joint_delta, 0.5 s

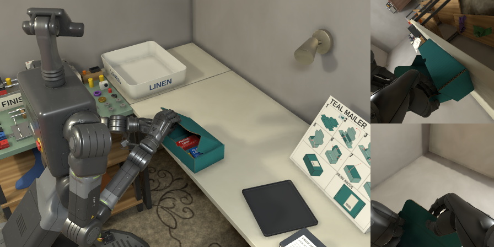R joints -15 2 -28 124 20 0 -31, 399 4 951, 88 35 -33, 27 20 94, 11, tips 15 35 124, 21 66 125, 4 58 126, -13 55 122, -28 56 110. L joints -5 27 -31 118 -25 -12 -49, 443 98 855, 99 11 -2, -11 99 6, 20, tips 15 -27 124, 21 -63 126, 4 -61 125, -12 -61 121, -28 -62 110. Torso joints 286. Base. Camera -191 -1135 1894, 39 69 -60, 86 -51 -2

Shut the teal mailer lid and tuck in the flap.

R500500500500500500500493t500509500i500500500m500501499r500498499l500498500 L500500500500500500500494t500495500i500501499m500500500r500500500l500498500 B500500500
